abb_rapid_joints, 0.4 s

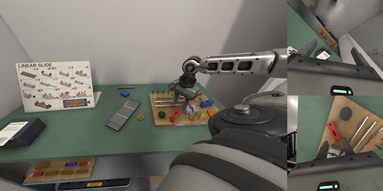R joints 54 114 -62 125 -82 77 -73, 251 -453 112, 1 0 -100, 100 -6 1, 44. L joints -35 134 53 96 125 -94 38, 420 262 301, 0 0 -100, 0 100 0, 110. Torso joints 436. Base. Head -43 36. Camera 104 -59 445, 59 -55 -59, -68 -73 0
T_ROB_R: MoveAbsJ [54.2,114.1,-62.0,125.3,-81.8,77.0,-72.9], vmax, fine, tool0;
T_ROB_R: g_MoveTo 43.8;
T_ROB_L: MoveAbsJ [-35.4,133.6,53.0,95.7,124.9,-93.8,38.5], vmax, fine, tool0;
T_ROB_L: g_MoveTo 110.0;
Set_torso [435.9];
Set_base [0.0,0.0,0.0];
Set_head [-42.9,36.0];

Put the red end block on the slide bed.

T_ROB_R: MoveAbsJ [52.8,112.2,-63.9,127.1,-84.3,74.8,-80.0], vmax, fine, tool0;
Set_base [-0.1,-0.1,0.0];
